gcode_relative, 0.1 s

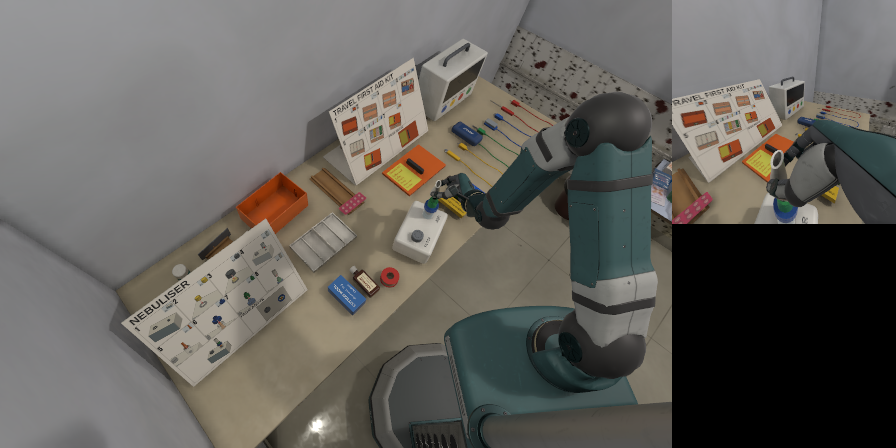R 560 94 1036, 38 55 -74, 82 -58 -1, 10, tips 15 30 124, 15 65 125, 7 45 63. Base. Camera -32 446 1904, 50 -4 -87, -8 -100 1

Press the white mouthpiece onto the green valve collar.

G91 G1 X1.6 Y-2.3 Z-4.4 A0.0 B-0.2 C-0.3 S0.0
